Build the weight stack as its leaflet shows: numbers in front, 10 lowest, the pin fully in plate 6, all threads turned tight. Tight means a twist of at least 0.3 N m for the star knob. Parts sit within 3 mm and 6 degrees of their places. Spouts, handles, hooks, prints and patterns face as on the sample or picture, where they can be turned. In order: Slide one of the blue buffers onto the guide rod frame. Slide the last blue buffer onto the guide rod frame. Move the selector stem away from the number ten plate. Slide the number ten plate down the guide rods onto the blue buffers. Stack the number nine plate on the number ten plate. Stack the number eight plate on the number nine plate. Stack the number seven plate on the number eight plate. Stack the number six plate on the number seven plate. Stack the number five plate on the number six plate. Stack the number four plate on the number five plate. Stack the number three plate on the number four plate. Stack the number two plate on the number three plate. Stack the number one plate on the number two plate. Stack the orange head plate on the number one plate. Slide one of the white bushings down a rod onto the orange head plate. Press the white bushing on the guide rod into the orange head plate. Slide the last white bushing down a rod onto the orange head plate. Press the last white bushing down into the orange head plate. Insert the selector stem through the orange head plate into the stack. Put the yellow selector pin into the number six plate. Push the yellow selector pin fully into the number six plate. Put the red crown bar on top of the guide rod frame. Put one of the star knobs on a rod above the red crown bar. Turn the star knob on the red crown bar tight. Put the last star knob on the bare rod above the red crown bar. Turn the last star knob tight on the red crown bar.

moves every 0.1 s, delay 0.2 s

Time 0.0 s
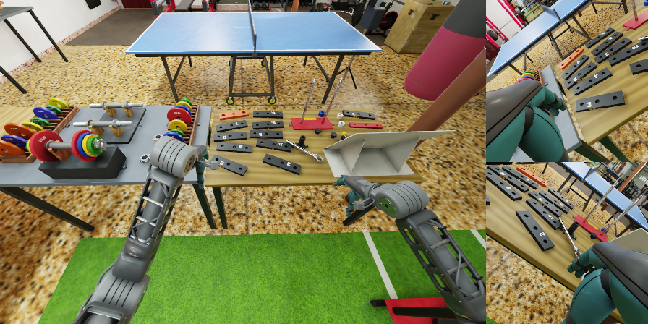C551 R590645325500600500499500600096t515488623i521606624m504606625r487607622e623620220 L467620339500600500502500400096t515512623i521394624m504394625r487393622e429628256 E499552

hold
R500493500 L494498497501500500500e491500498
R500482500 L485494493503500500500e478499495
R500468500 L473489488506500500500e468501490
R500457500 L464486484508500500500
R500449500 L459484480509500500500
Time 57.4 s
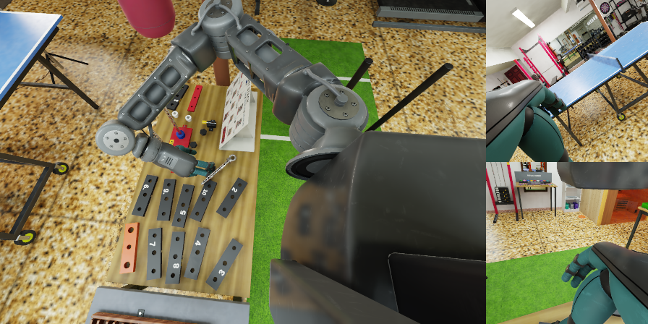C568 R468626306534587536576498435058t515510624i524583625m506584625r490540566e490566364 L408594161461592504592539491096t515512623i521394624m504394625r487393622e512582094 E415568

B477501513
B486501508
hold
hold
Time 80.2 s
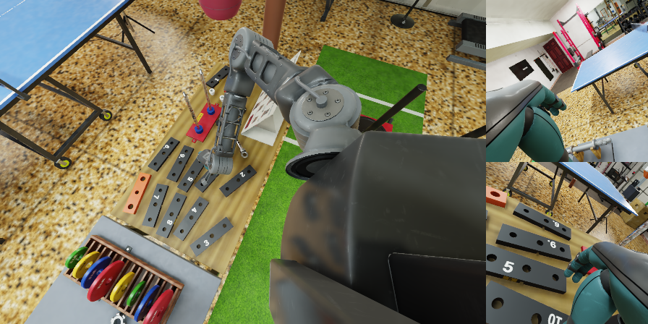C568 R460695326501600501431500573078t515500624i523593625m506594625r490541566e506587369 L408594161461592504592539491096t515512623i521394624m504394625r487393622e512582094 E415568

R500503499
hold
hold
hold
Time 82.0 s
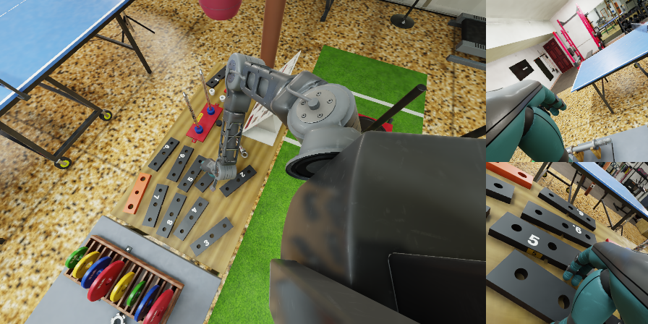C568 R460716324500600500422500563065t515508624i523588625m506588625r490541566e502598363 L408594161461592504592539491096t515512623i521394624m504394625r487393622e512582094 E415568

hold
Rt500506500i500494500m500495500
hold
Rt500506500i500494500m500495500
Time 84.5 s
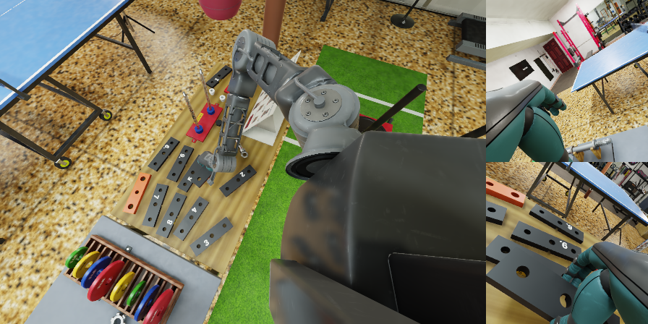C568 R460699326500600500422500562050t515514624i524579625m506579625r490542556e510586371 L408593161461592504592539491096t515512623i521394624m504394625r487393622e512582094 E415568

R496440516500497500500
R497441515500497500500
R497442515500497500500
R496442516500497500500
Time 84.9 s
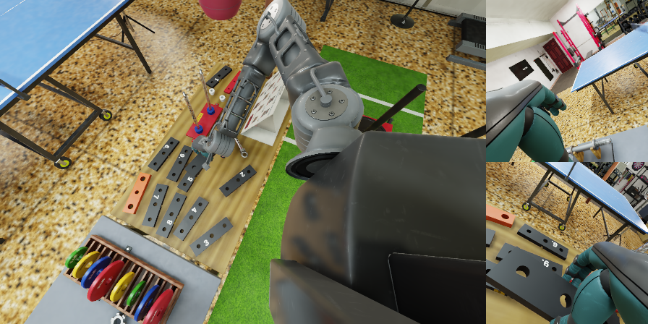C568 R459672332500600500419501559050t515514624i523579625m506579625r490542556e528573377 L408594161461592504592539491096t515512623i521394624m504394625r487393622e512582094 E415568

R496441518500497501500e547489496
R495442520500496501500e542493493
R495447527500496500500e539495492
R493453535500496500500e534496492
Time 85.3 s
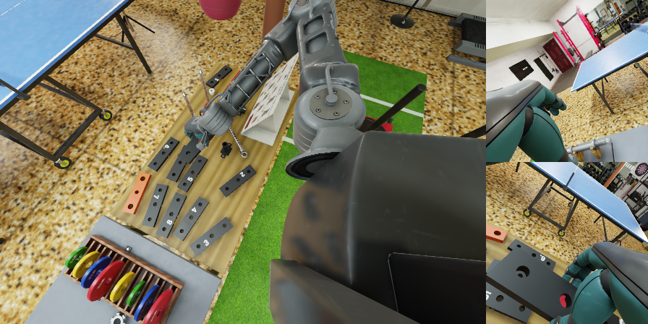C568 R458650339500600500417500555050t515514624i523579625m506579625r490542556e546566377 L408593161461592504592539491096t515512623i521394624m504394625r487393622e512582094 E415568

R491464546501497500500e527498493
R490474552501497500500e519501494
R490485557500497500500
R489492558500497501500
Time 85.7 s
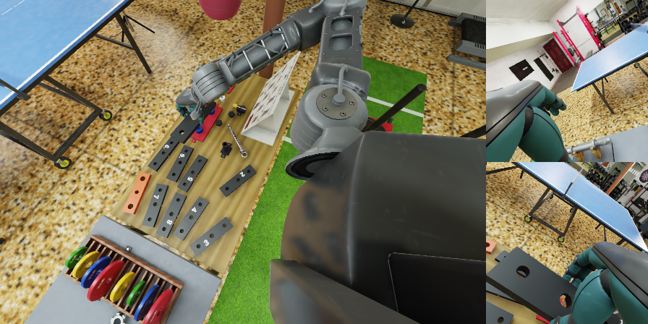C568 R456632352500600500414500551050t515514624i523579625m506579625r490542556e560565374 L408594161461592504592539491096t515512623i521394624m504394625r487393622e512582094 E415568

R489497559501497500500
R489497558501497500500
R489496558501497500500e492501502
R490496557500497501500e489502504
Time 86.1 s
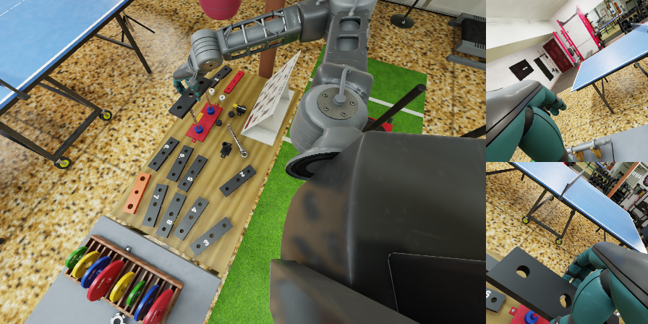C568 R452629372500600499412500548050t515514624i523579625m506579626r490542556e563565373 L408594161461592504592539491096t515512623i521394624m504394625r487393622e512582094 E415568

R491499550500497501500e486502504
R492502541e486501504
R495508526501499500500e490502502
R497512513501499500500
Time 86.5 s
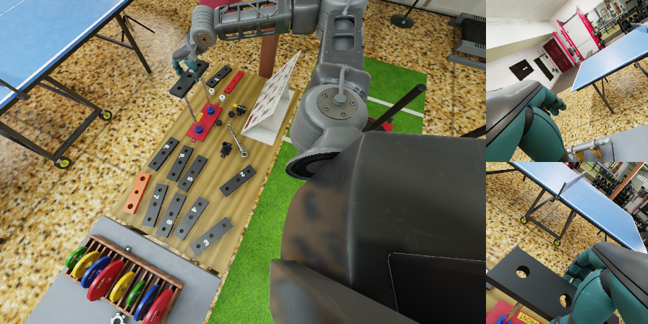C568 R448629398500600499410500543050t515514624i523579625m506579626r490542556e558565375 L408593161461592504592539491096t515512623i521394624m504394625r487393622e512582094 E415568

R499508504
R499502501
R499496501
hold
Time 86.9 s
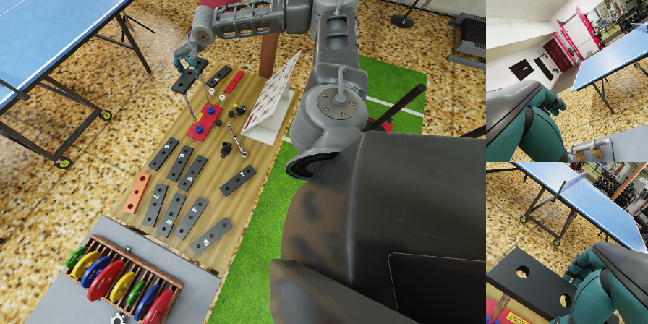C568 R447635405500600500409500542050t515514624i523579625m506579626r490542556e555565376 L408594160461592504592539491096t515512623i521394624m504394625r487393622e512582094 E415568

hold
hold
R499495501
hold
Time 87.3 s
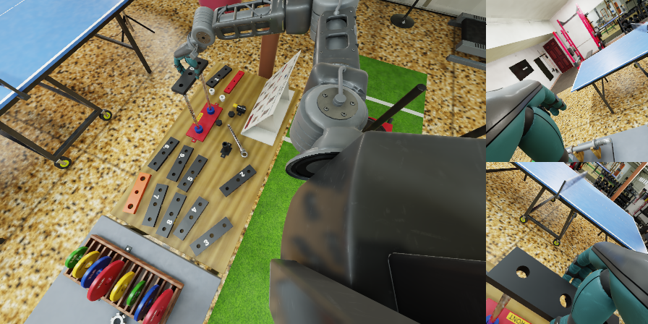C568 R447635405500600500409500542050t515514624i523579625m506579626r490542556e555565376 L408594160461592504592539491096t515512623i521394624m504394625r487393622e512582094 E415568

hold
hold
R499497501
R499499501
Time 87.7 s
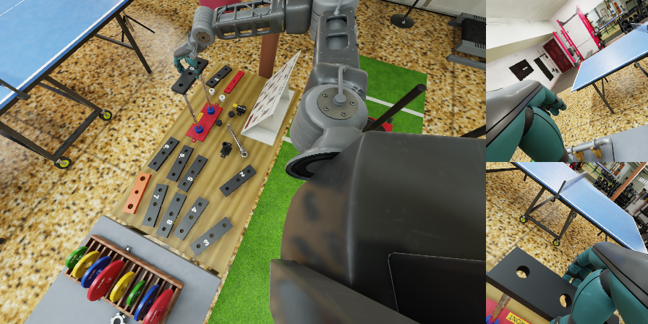C568 R447634405500600500409500542050t515514624i523579625m506579626r490542556e555565376 L408594161461592504592539491096t515512623i521394624m504394625r487393622e512582094 E415568

R499502501
R499502501501500499500
R499502501
R499502501
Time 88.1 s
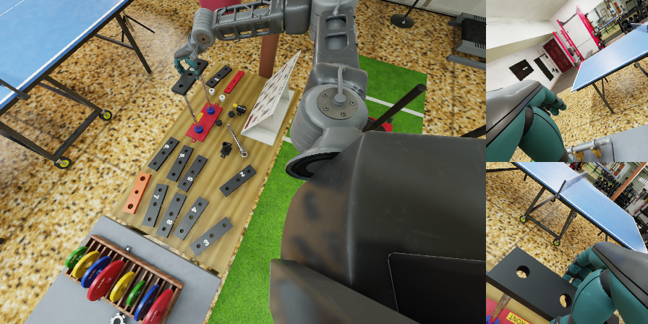C568 R446636405500600500409500542050t515514624i523579625m506579626r490542556e555565376 L408594161461592504592539491096t515512623i521394624m504394625r487393622e512582094 E415568

R500503501
R500502500501500499500
R499501500
R498501501t505544485r500501500
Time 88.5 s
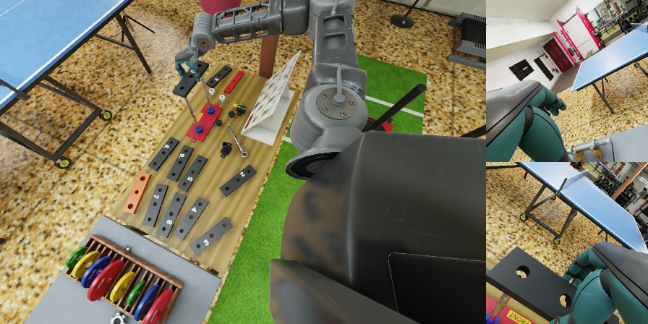C568 R446638405501600501409501542050t515514624i523579625m506579626r490542556e554565376 L408594161461592504592539491096t515512623i521394624m504394625r487393622e512582094 E415568

R499502501
R499502501
R500502501
R499502501
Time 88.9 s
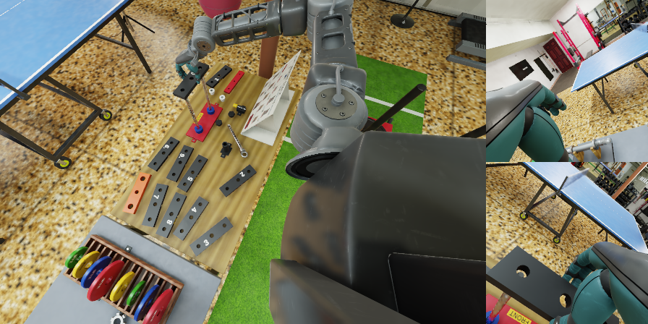C568 R446641404502600501409501542050t516514624i523579625m506579626r490543556e553565376 L408594161461592504592539491096t515512623i521394624m504394625r487393622e512582094 E415568

R500502501
R499502501
R499502502
R499501501
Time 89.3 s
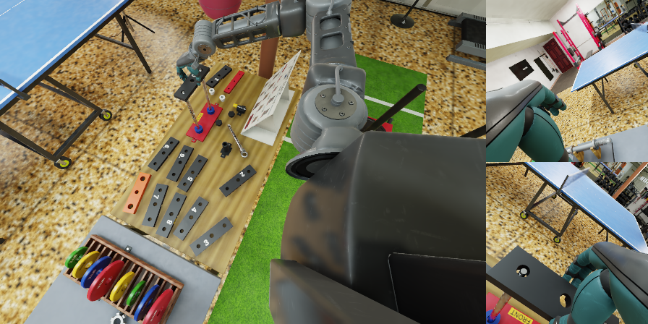C568 R446643404502600501409501542050t516514624i523579625m506579625r490543556e552565376 L408594161461592504592539491096t515512623i521394624m504394625r487393622e512582094 E415568

R500499501
hold
hold
hold
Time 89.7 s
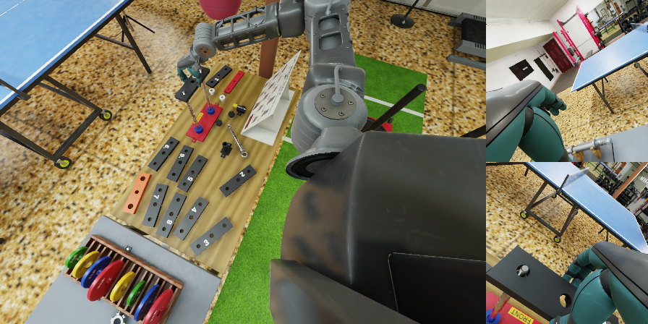C568 R446645405502600501409501542050t516514624i523579625m506579626r490543556e551565376 L408594161461592504592539491096t515512623i521394624m504394625r487393622e512582094 E415568

R499507501
R499521501
R499536500
R499544501
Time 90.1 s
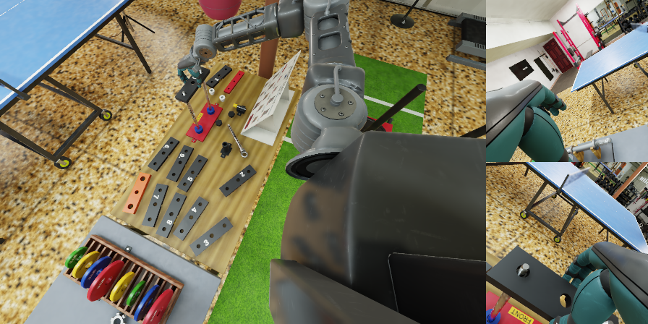C568 R446648405502600501409501542050t516514624i524579625m506579626r490543556e551566377 L408594161461592504592539491096t515512623i521394624m504394625r487393622e512582094 E415568

R499550501
R499552501
R499553501
R499552501
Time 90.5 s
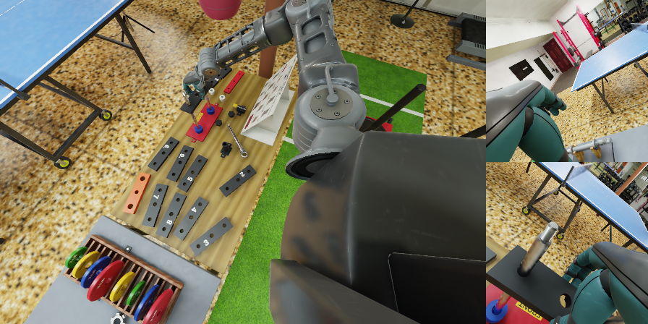C568 R446665405502600501409501542050t516514624i524579625m506579626r490543556e542567378 L408594161461592504592539491096t515512623i521394624m504394625r487393622e512582094 E415568

R499552501
R499550502
R499544501
R499535501
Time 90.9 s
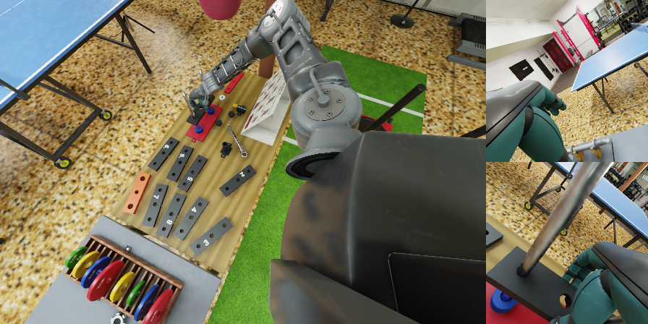C568 R446688404502600501409501541050t516514624i523579625m506579626r490543556e528574377 L408594161461592504592539491096t515512623i521394624m504394625r487393622e512582094 E415568

R499522501
R499513502
R499506502
R499504501
